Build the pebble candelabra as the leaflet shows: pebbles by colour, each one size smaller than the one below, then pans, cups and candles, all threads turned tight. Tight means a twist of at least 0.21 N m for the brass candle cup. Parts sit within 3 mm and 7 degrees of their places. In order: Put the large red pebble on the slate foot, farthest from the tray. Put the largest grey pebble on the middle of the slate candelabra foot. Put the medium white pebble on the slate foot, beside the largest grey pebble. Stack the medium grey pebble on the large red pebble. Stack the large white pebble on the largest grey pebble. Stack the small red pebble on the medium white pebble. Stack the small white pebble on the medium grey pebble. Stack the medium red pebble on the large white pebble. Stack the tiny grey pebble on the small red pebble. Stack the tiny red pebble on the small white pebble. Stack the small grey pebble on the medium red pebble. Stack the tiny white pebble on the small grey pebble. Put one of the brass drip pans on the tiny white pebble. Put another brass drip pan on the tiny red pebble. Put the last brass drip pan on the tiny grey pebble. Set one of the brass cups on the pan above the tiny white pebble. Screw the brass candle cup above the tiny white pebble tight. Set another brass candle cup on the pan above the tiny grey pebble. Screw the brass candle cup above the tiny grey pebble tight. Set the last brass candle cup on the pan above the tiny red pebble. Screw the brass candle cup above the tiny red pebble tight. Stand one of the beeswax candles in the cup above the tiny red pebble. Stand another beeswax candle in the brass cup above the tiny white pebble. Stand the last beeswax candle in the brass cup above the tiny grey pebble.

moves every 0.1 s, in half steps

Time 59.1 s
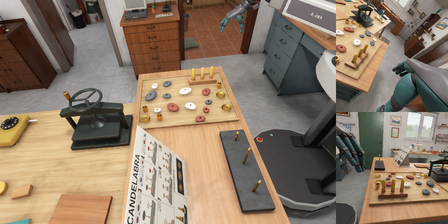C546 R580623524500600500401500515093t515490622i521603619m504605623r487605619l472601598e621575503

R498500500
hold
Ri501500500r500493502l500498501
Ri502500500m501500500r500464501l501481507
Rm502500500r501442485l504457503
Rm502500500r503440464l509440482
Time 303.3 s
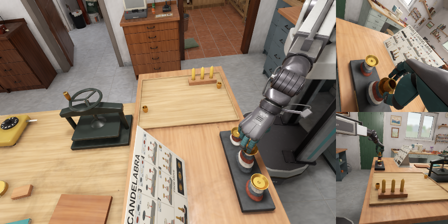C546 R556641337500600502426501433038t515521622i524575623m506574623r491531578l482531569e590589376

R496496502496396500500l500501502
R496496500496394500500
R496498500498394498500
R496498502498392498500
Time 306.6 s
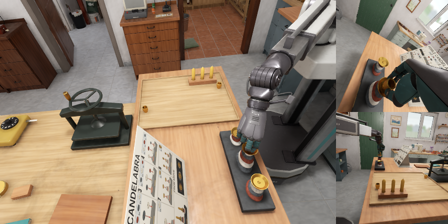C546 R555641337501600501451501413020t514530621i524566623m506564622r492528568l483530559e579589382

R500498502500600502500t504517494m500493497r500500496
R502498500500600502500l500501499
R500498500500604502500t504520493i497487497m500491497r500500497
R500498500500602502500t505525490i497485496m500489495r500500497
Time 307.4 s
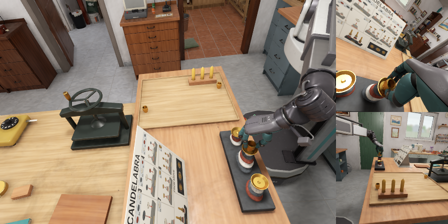C546 R556641337500600499409501542020t514529621i524565623m506563622r492529564l483531556e595589355

R498498500502604500500
R498498500502602500500
R498498500502598498500
R496498500502576498500
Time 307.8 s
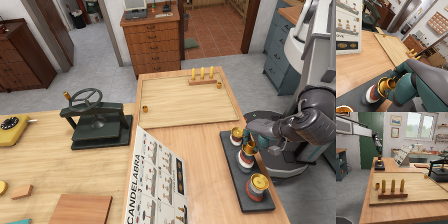C546 R556641337500600499459501591019t514530621i525565623m506563622r492529564l483531556e585590337

R496498500502550498500t506526489i497485496
R498498502502526498500
hold
R496498502500502500500
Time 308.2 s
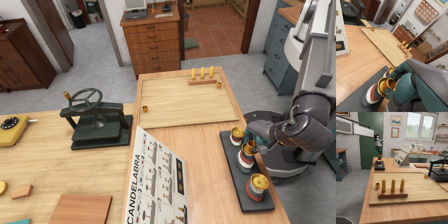C546 R556641337500600500474500597020t514530621i524565623m506564622r492529564l483531556e579590333

hold
Rt506525490m499489496
Rt505519493i498488497m500492497
R496498502500498500500t502507498i499496499m500497499r500500499
R496498504500496500500t500499500i500501500m501500500r500500501
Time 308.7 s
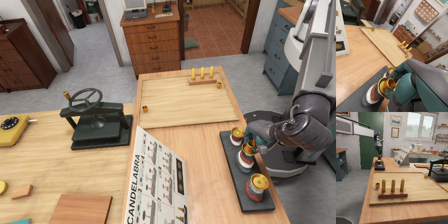C546 R556641337500600500474500597021t514529622i525566623m506564622r492529564l483531556e579590333

R496498502500492500500m500501500r499500500
R498498502500484500500i500501500r500500499
R498498502500468500500t500500499i500501500m500501500r500500499
R498498502500450500500t500498500i500503500m500503500
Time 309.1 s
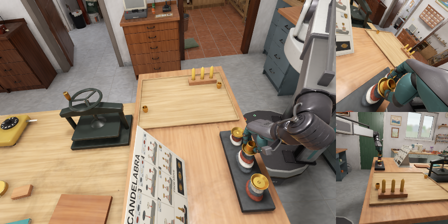C546 R556641337500600500465500594024t514527622i525567623m506566622r492529565l483531557e582589335

R498500504500424500500t500493500i500506500m501507500r500500503l500500503
R500500504500404500500t501494500m501508500r500501506l499500505
R500498504500396500500t501496500i499504500m500505500l500500505
R500498502498394502500l500501508
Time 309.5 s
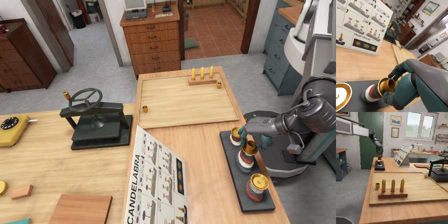C546 R555641337501600501414500551038t514521621i524573623m507574623r492529570l482531561e593589348

R498498502498392502500r499502507l500501507
R500498504498392502500r499501503l500501504
R498498504498394502500r499501503l500501502
R498498504498394500500r500501503l500501502
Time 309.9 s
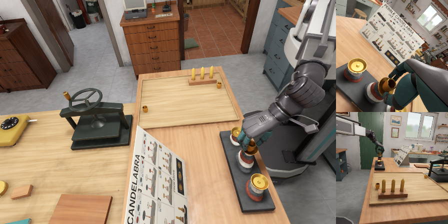C546 R556641337500600501403500475038t515521622i524574623m506574623r491531575l482532567e595589368

R498498502498394500500
R498498502496394500500
R496498502496394500500l500500503
R496498502498394500500
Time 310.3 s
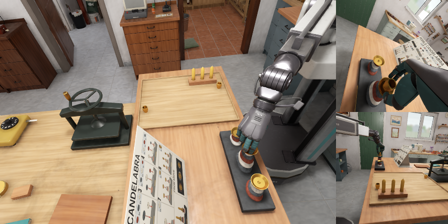C546 R556641337499600501448501414038t515521622i524574623m506574623r491532578l482533569e583589381

R496498502498392498500l500500501
R498496502498392498500l500500501
R498496500498394498500
R498498500498394498500
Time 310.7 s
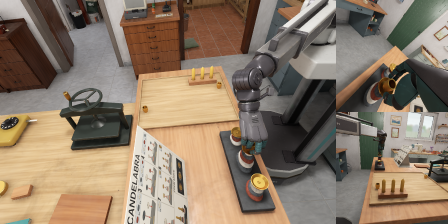C546 R556641337498600500523501403038t515521622i524574623m506574623r491532578l482532571e564589380

R498498502500392496500
R500498502502392496500
R500498500502392498500
R498498500502396498500
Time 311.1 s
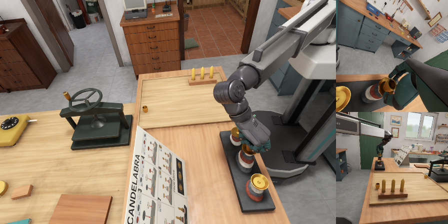C546 R556641337498600499585501448038t515521622i524574623m506574623r491532578l482532571e549589366

R498498502502414498500
R500498502502436496500
R500498502502464498500
R498498502502486498500
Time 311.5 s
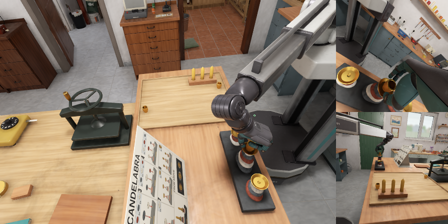C546 R556641337500600499600500492038t515521622i524574623m506574623r491532578l482532571e545589354

hold
hold
R500500500500500500500t500501500i500499500m500499500
R502500498t500505500i500495500m500496500
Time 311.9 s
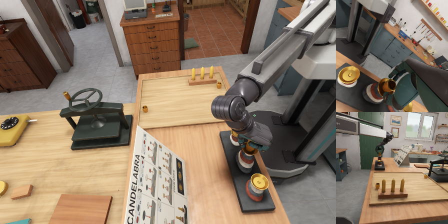C546 R556641337500600500600500494038t515521622i524574623m506574623r491532578l482532571e545590353

Rt500508500i500492500m500492500
R500498500500502500500t500510500i500490500m500490500
R498498502500516500500t500502500i500495500m500496500
R498500502498534500500t501500500i500497500m500499500
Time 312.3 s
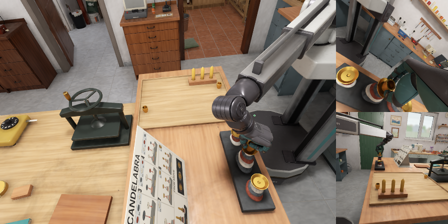C546 R556641336500600500599500490024t515526622i524566623m506564623r491532578l482532571e545589353

R498500504498562500500t502514495i499493498m500495498r500499497l501500498
R498500504500588500500t504529489i498486496m500487495r500499496l501499496
R498498504498600500500t506538481i497480493m499483491r500499496l502499496
R498498504498602500500m499485492r500499496l502499496
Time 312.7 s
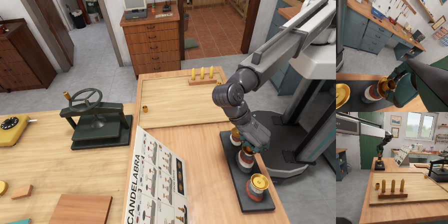C546 R555641336499600501579501438019t513528621i524564623m506562621r492531575l482531567e550590368

R500498504498604500500i497479493m499484492r500499496l502500496
R500496504498602500500t508535484m500486494r500499496l501499496
R502496504498602500500t509532485i497481494m500487494r500499496l501499496
R502498504498600502500t509529487i496483495m500488495r500499496l500499496
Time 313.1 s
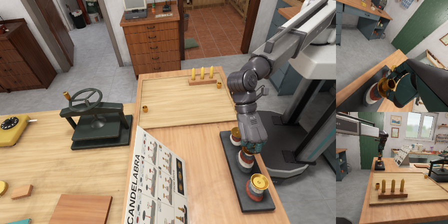C546 R555641337501600501515501401018t511529621i526563623m506562622r492530571l484530562e565590380

R502498504498602502500t509524491i496487496m500490496r500499496
R502498504498602502500t509519493i496488497m500493497r500499496l500500498
R502498502500602502500t508516495i497490498m500494498r500500496l501501498
R504498502500602500500t507514496i498490498m499495498r500500496
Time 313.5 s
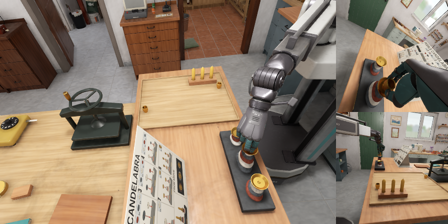C546 R555641337501600500444501417020t514529621i524566623m506563622r492529567l483530558e584590381

R504498500500602502500t506517495i498487497m499493498l500501499
R502498500500602502500t505518494m500493497r500500497
R502498500500602502500t505519493i498485496m500492497
R502498498500602502500
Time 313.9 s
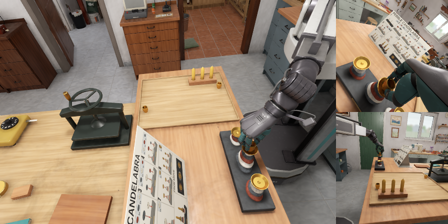C546 R555641338501600499403501478020t515529622i523566623m506562622r492529565l483531556e595590369

R500498498502602500500t505520493
R500498498502604500500t506522492i498484496m500491496
R500498498502604500500t506523491
R498498498502602500500
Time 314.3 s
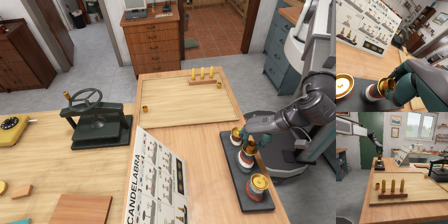C546 R556641338500600499414500550020t515529622i524565623m505562622r492529564l483531556e594590349

R496498498500602500500
R496498498500598498500
R496498500502574498500t506522492m500492497
R496498500502550498500
